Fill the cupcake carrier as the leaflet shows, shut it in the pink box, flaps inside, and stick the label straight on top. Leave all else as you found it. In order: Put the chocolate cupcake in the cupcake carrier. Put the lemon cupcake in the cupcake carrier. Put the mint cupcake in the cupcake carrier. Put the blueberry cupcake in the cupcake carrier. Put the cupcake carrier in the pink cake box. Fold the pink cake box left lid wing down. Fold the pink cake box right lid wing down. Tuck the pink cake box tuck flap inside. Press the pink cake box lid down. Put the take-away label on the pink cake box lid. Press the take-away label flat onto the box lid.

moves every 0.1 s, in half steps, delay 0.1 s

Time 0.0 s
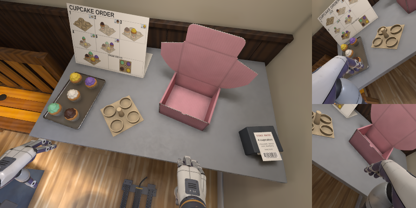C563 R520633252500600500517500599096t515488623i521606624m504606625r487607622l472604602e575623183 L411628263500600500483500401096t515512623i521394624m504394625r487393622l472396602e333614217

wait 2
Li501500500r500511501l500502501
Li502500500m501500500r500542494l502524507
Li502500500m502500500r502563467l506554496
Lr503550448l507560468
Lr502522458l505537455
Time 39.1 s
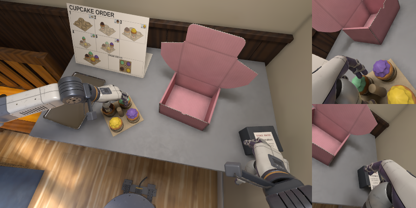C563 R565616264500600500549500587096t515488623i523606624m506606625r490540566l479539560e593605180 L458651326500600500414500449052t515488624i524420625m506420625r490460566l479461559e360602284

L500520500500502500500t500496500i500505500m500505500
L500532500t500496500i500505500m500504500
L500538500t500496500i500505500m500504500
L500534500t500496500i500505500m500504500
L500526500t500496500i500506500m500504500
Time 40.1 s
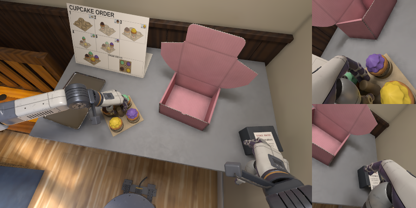C563 R565616264500600500549500587096t515488623i523606624m506606625r490540566l479539560e593605180 L458661326500600500414500449024t515475625i524437626m506434625r490460566l479461559e361604283

Lt500495500i499501500m500504501
Lt500495500i499500499m500504500
Lt499500500m500505500
Lt500501500m500506500
hold
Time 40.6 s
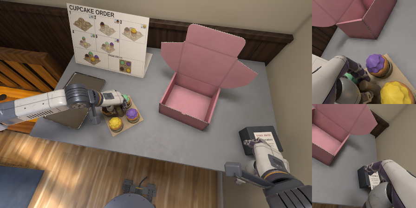C563 R565616264500600500549500587096t515488623i523606624m506606625r490540566l479539560e593605180 L458660326500600500414500449017t515471625i524438625m506440626r490460566l479461559e360604283

L500496500t501491498i500503499m500502498
L500482500t501483495i499507498m500505496r500500497l500499498e499488502
L500460500t502477493i498510497m500508495l501500497
L500434500t502477492i498512496m500510495r500500497l501499497
L501418498t502476491i498514495m500511495r500500497l501499498
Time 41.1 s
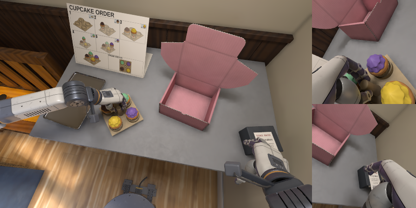C563 R565616264500600500549500587096t515488623i523606624m506606625r490540566l479539560e593605180 L458653326500600500414500449013t515468624i524438625m506442625r490460563l479461557e360602284

L501410498t503474490i497516494m499512494r500500497l500500498
L502408501i497515494r500500497l500500498
L511410503500496500500r500500497l500500498
L528418504500494500500l500499498
L560444508500488500500e555492540
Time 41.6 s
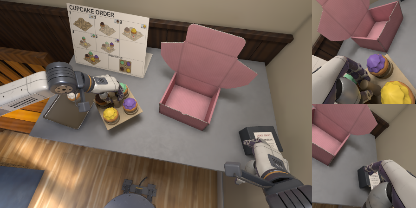C563 R565616264500600500549500587096t515488623i523606624m506606625r490540566l479539560e593605180 L460631326500600500415500447012t515468624i524439625m505442624r491460559l479460553e363597287

L588468512500482500500r499499498l500499498e582496552
L604488515499480502500e596500554
L608498516499478502500
L608500516500478500500i497515494m500510495r500498499l500499499
L606502515501478498500
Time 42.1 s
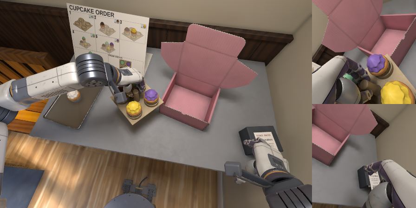C563 R565616264500600500549500587096t515488623i523606624m506606625r490540566l479539560e593605180 L486627330499600499426499433012t515468624i524439625m505443624r490459556l478459551e388597299

L606502515502478499500
L607502514502476501500
L606500515502476501500
L606500515502478501500
L606502515502478499500e619488492
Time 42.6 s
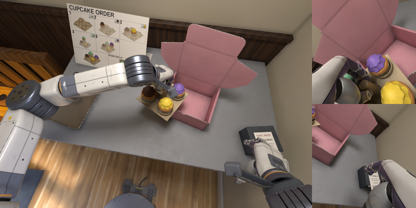C563 R565616264500600500549500587096t515488623i523606624m506606625r490540566l479539560e593605180 L514628335499600500441499419012t515468624i524439625m505443624r490457556l478458551e418597303

L604502515501478498500e618486483
L602500516501480498500e618484475
L592502513502482501500e608484468
L568500510502486499500
L544498507502490499500
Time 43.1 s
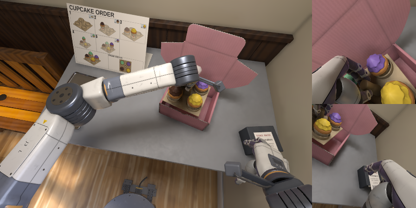C563 R565616264500600500549500587096t515488623i523606624m506606625r490540566l479539560e593605180 L538628338500600499456499410012t515468624i524439625m505443624r490457556l478458551e447593297

L520500504
L506500502
hold
L500498500i497516494m500509496
L501500498
